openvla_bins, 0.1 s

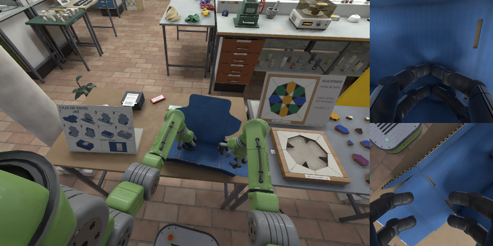R 209 166 777, -18 56 81, -61 -71 35, 44, tips 18 -30 131, 18 30 131, -18 30 131, -18 -30 130. L 32 130 901, 32 60 73, -92 0 40, 0, tips 18 7 145, 18 -9 147, -18 -9 147, -18 10 146. Base. Camera 806, 0 -62 -78

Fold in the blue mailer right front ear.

128 134 124 123 143 147 89 128 128 128 128 128 128 128 128 128 128 128 128 128 128 128 128 128 128 57 128 128 128 128 128 128 128 128 128 128 128 128 128 128 128
